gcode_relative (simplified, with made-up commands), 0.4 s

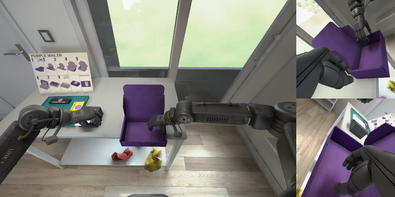R 421 -41 896, 0 2 -100, 30 96 2, 39, tips 12 14 104, 17 65 105, 3 65 105, -11 66 102, -23 67 92. L 401 225 987, 13 -22 -97, -53 81 -25, 3, tips 13 -32 104, 18 -47 105, 3 -48 105, -11 -47 102, -23 -50 92. Base. Head 0 45. Camera 134 1 1416, 71 0 -71, 0 -100 0

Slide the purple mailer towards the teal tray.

T1 G91 G1 X-10.6 Y-35.3 Z-31.1 A1.2 B-0.5 C9.9 S39.5
T2 G91 G1 X0.0 Y-0.4 Z0.1 A0.0 B0.0 C0.0 S3.8
